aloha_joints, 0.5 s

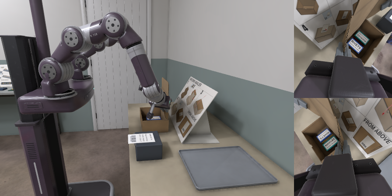R joints 13 41 20 96 -89 -46 29, 544 -136 152, 43 63 -64, 83 -55 1, 6. L joints 13 46 14 98 -89 -46 29, 548 134 147, 42 -65 -64, -84 -55 1, 6. Torso joints 746. Base. Camera 346 -927 459, 12 95 -29, 99 -13 0
[0.225, 0.801, 0.243, 1.716, -1.559, -0.808, 0.509, 0.06, 0.225, 0.721, 0.349, 1.684, -1.549, -0.795, 0.498, 0.07, 0.746, 0.000, 0.000, 0.000]

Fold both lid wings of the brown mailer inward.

[0.098, 0.613, 0.429, 1.889, -0.884, -0.726, 0.221, 0.00, 0.096, 0.526, 0.551, 1.838, -0.881, -0.717, 0.217, 0.00, 0.746, 0.000, 0.000, 0.000]
